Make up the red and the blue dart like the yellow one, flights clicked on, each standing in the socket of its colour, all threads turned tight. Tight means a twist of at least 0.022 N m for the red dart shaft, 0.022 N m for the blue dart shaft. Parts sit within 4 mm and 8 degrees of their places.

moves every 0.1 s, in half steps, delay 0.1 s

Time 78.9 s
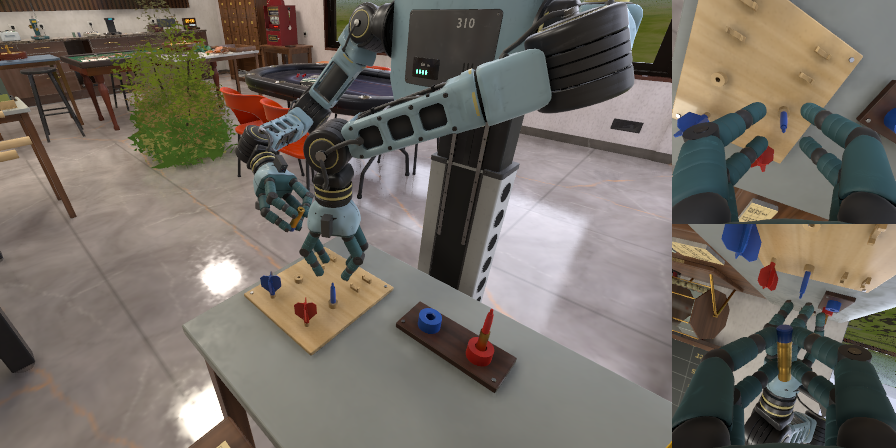C532 R480585391546536419576530557008t519489631i519513630m481513630r481489631e481566508 L499599374500600500597500474030t519522631i519477631m481476631r481523631e568514356

L502518503m500505500r500496500
L504522502t500499500i500501500m500502500r500498500
L504528502t500495499i500507498m500508498r500492498
L503532501t500498500i500502500m500502500r500498500
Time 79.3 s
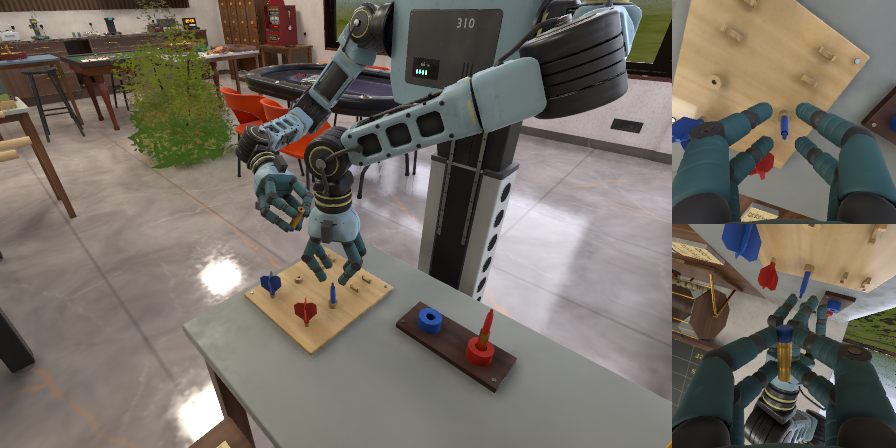C532 R480585391546536419576530557008t519489631i519513630m481513630r481489631e481566508 L499602374500600500597500474020t519518631i519482631m481482631r481519631e567516357

L503534501t500495499i500506499m500506498r500495499
L503530501500500500500t500502500i500498501m500497501r500502501
L503522501m500497501
L503512501
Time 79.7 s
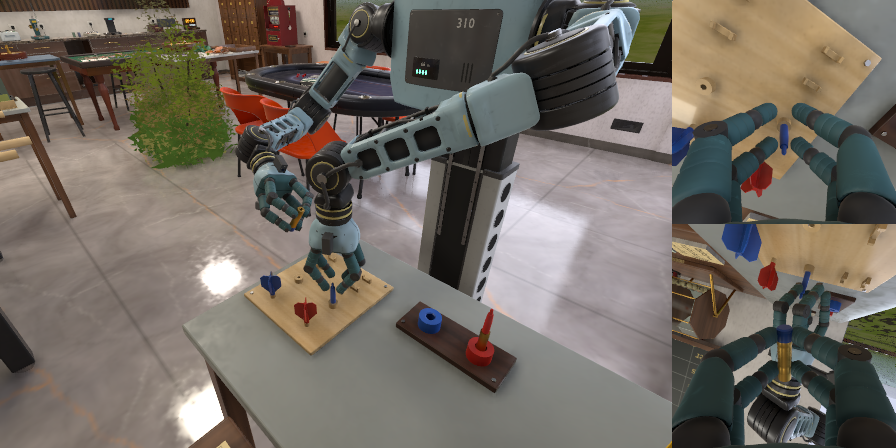C532 R480585391546536419576530557008t519489631i519513630m481513630r481489631e481566508 L499608374500600500597500474012t519514630i519486630m481486630r481514630e567519358

hold
hold
hold
Lt500496500i500504500m500505500r500496500
hold
